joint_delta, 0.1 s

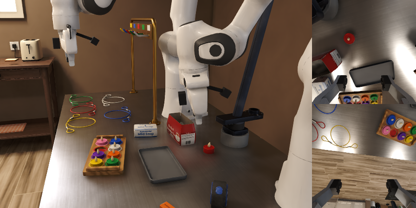R joints 3 -9 6 134 1 55 8, 536 -282 300, 0 0 -100, 0 100 0, 80. L joints 41 -14 26 163 17 36 29, 198 52 151, -10 6 -99, 40 92 2, 60. Camera 628 750 445, -37 -88 -30, -92 38 0

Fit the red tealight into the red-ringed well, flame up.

L533558539504519442522500
